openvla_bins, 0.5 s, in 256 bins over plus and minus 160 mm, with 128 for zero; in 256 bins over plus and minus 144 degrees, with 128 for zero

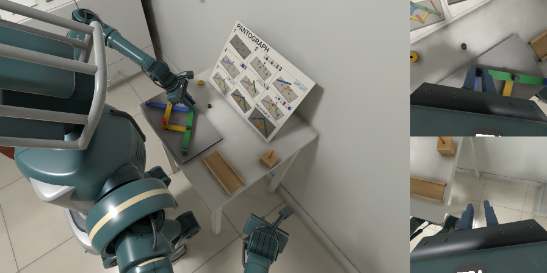R 190 264 779, 29 6 96, 86 42 -29, 24. L -56 -134 1067, 53 49 69, -17 86 -48, 15. Base. Camera 928, -4 -50 -87

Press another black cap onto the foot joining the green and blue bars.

128 128 128 128 128 128 57 128 132 135 128 128 128 12 128 128 128
